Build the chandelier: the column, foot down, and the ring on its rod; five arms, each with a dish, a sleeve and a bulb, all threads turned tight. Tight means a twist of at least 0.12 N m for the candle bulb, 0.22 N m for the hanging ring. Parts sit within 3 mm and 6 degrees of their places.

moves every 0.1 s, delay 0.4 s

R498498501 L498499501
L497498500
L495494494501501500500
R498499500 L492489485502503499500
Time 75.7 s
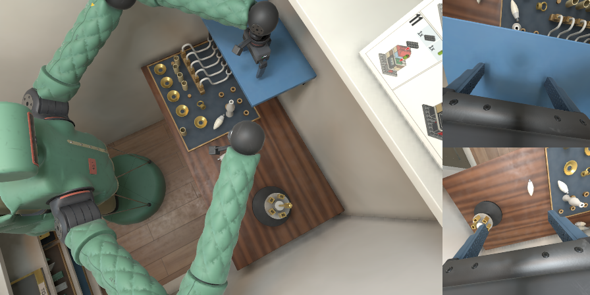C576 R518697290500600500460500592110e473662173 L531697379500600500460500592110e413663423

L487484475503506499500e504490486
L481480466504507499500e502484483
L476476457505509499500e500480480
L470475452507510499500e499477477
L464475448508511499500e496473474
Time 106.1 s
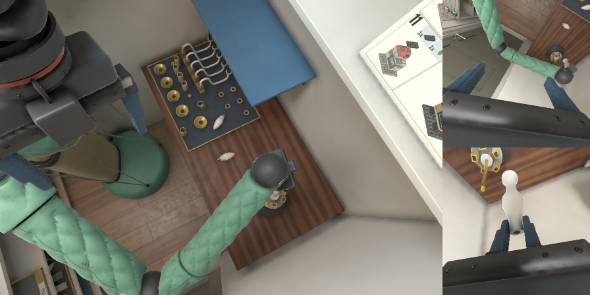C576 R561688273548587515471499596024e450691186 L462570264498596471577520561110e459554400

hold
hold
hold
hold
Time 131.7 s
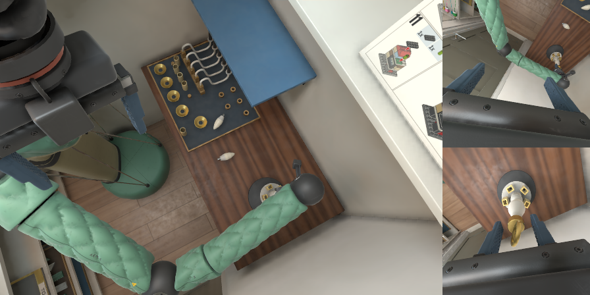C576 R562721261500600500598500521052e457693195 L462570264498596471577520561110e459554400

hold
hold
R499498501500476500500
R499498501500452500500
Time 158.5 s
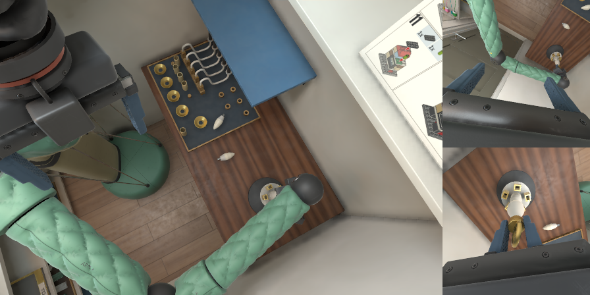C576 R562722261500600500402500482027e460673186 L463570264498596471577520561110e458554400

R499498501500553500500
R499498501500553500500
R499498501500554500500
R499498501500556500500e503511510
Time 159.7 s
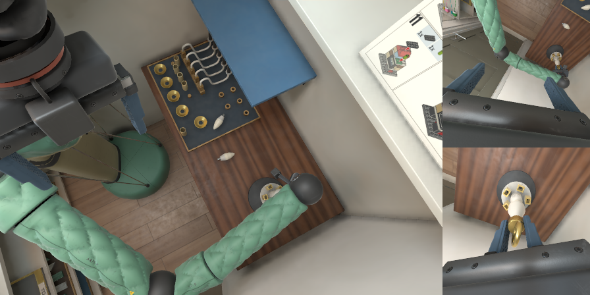C576 R562722261500600500572500570027e458687191 L463570264498596471577520561110e458554400

R499498501500508500500
R498499501500502500500
hold
hold
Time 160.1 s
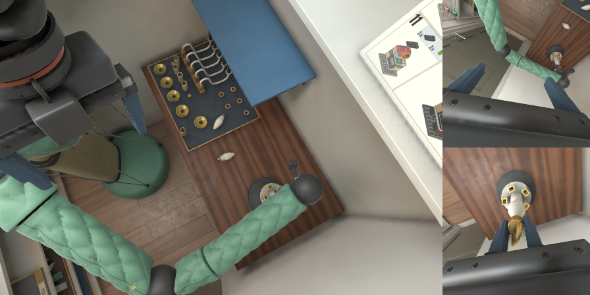C576 R562722261500600500597500525027e457691194 L462570264498596471577520561110e459554400

hold
hold
hold
hold
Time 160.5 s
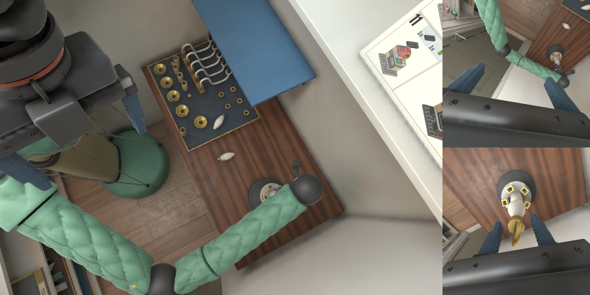C576 R562723261500600500598500521052e457691194 L462570264498596471577520561110e459554400

R499498502
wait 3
R498497501500478500500
R498497501500456500500e506487498
R499498500500448500500
R499498500500448500500
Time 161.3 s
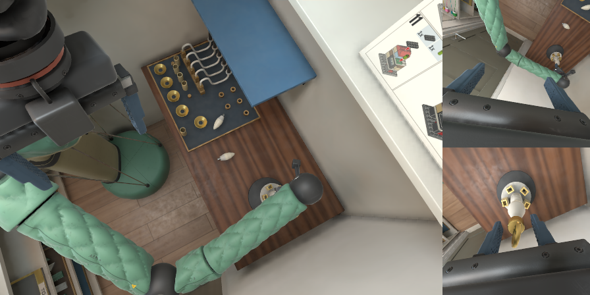C576 R562723261500600500597500525052e457691194 L463570264498596471577520561110e459554400

R498498501500448500500
R499498502500448500500
R499498501500449500500e506488500
R498498501500448500500
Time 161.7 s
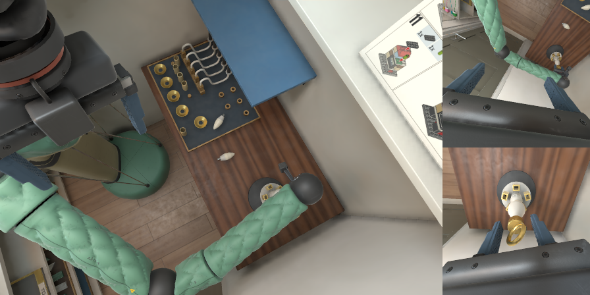C576 R562723261500600500550500587052e458686191 L462570264498596471577520561110e459554400

R499497501500449500500
R498498501500447500500
R498498501500448500500
R499497501500450500500
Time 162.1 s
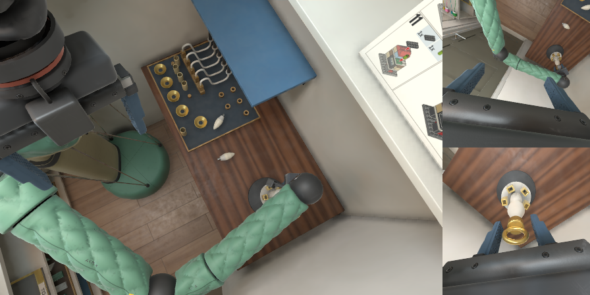C576 R562723261500600500474500597052e459680189 L463570264498596471577520561110e459554400

R499498501500462500500
R499498501500477500500e505494503
R498498501500488500500
hold
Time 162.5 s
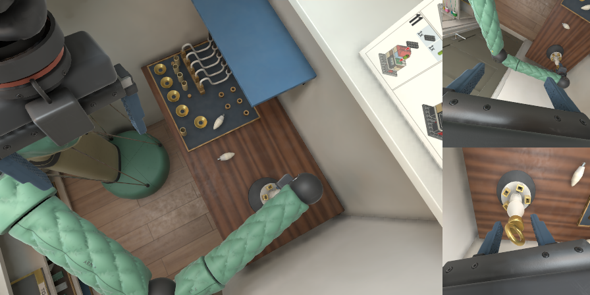C576 R562722261500600500415500552052e459677187 L462570264498596471577520561110e459554400

hold
R499498501500501500462
hold
hold
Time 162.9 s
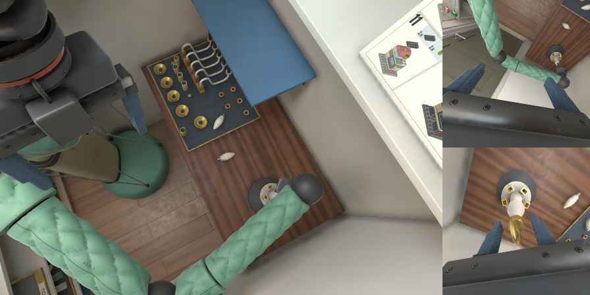C576 R562722261500600500408500538052e460674186 L462570264498596471577520561110e458554400

hold
hold
hold
hold
